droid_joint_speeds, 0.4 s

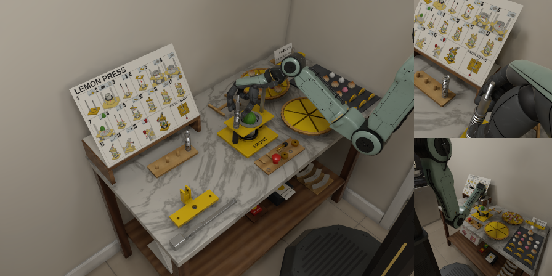R joints -9 3 117 20 -78 5, 563 186 189, 0 37 -93, 97 23 9, 33, tips 19 30 149, 31 81 150, 8 82 150, -13 49 80. Torso joints 714. Base. Camera -173 969 1116, 54 -46 -71, -66 -75 -1

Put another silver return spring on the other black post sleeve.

[0.03, 0.05, 0.19, -0.04, -0.14, 0.13, 0.71, 0.000, 0.000, 0.000, 0.000, 0.000, 0.000, 0.000, 0.000, 0.000, 0.000, 0.000, 0.000, 0.000, 0.000, 0.000, 0.000]
